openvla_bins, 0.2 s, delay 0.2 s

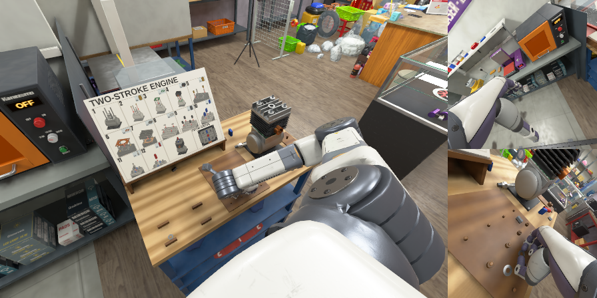R 67 168 780, 1 67 74, 67 -55 49, 4, tips 18 32 106, 18 60 108, 6 43 68, -10 40 60, -21 39 55. L -575 232 17, 0 68 73, 70 53 -49, 96, tips 15 12 123, 21 -106 124, 4 -106 125, -13 -107 122, -28 -104 102. Base. Head -44 47. Camera 686, 0 -68 -73

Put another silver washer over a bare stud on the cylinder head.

128 123 124 128 128 128 0 128 128 128 128 128 128 128 129 127 128 128 128 128 128 128 128 128 128 128 128 128 255 128 128 128 128 128 128 128 128 128 128 128 128 128 128 128 128 128 128 128 128
